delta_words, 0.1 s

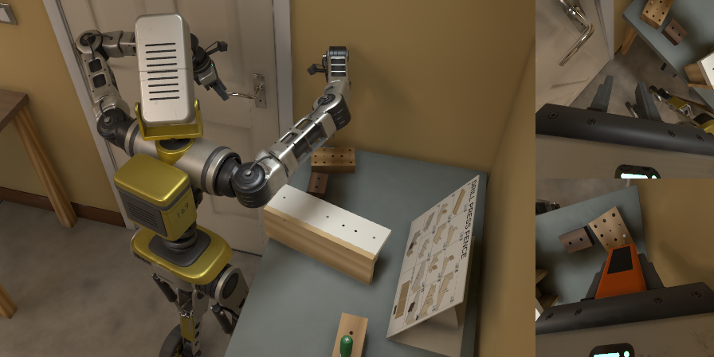R 155 1225 1458, 0 100 0, 31 0 95, 42. L -201 1130 1455, 42 91 9, 23 -1 -97, 36. Base. Camera 1445, -4 73 69, 100 5 0

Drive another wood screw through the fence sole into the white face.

R left 2 down 12 near 1 close 10 L right 0 B500500500
